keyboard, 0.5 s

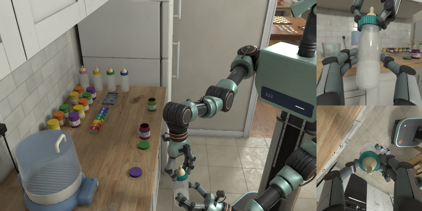R 76 695 706, 8 99 -9, 75 0 66, 40, tips 0 -30 145, 12 27 146, -12 28 146. L 88 777 698, -90 -32 29, 29 5 96, 48, tips 0 32 145, 12 -33 146, -12 -32 146. Camera 1753, 0 51 86, 100 0 0

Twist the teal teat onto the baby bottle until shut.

R> d1 w1 x15 L> x15
